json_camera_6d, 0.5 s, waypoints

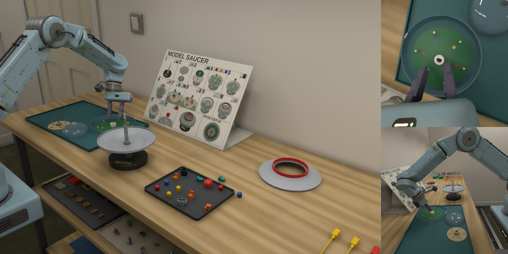R -309 -49 1345, -7 99 -9, -99 -6 15, 33. Base. Camera 552, 0 -91 -41
{"arm": {"position": [-0.309, -0.049, 1.345], "rotation": [-0.143, -0.101, -0.985, -0.987, -0.060, 0.150], "gripper": 0.033}, "base": [0.000, 0.000, 0.000]}

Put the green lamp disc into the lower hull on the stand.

{"arm": {"position": [-0.310, -0.018, 1.342], "rotation": [-0.151, -0.110, -0.982, -0.985, -0.062, 0.158], "gripper": 0.033}, "base": [0.000, 0.000, 0.000]}
